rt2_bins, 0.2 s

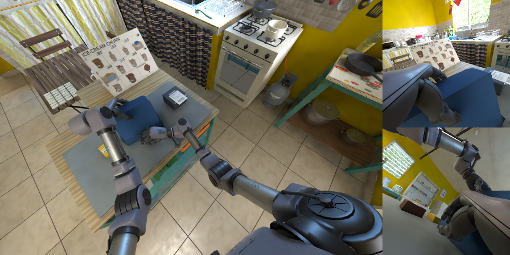R 576 56 50, 20 81 -55, 24 50 83, 12, tips 15 34 124, 22 60 125, 5 60 126, -12 61 121, -31 61 109. L 709 50 192, 7 -48 -88, -98 12 -14, 80, tips 18 -2 124, 25 -99 126, 5 -96 125, -14 -85 121, -36 -87 109. Base. Camera 216 -33 725, 41 -24 -88, -51 -86 0

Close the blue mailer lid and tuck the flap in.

0 128 128 128 128 128 128 224 128 128 128 128 128 128 128 128 128 128 128 128 128 128 128 130 128 114 129 118 128 77 128 128 128 128 128 128 128 128 128 128 128 128 128 128 128 128 128 128
